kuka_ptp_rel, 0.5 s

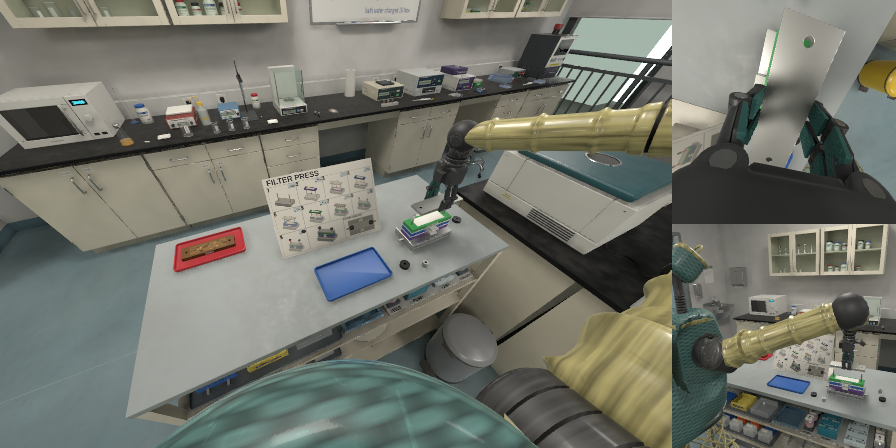R joints 149 63 18 106 -71 -70 -77, 659 -527 191, 0 0 -100, -98 -19 0, 56. Torso joints 685. Base. Head -14 44. Camera 130 -22 687, 70 -17 -70, -24 -97 0

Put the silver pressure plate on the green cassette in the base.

PTP_REL {A1 2.58, A2 2.13, A3 -2.80, A4 2.91, A5 -2.28, A6 0.28, A7 1.78}
GRIP(45.8)
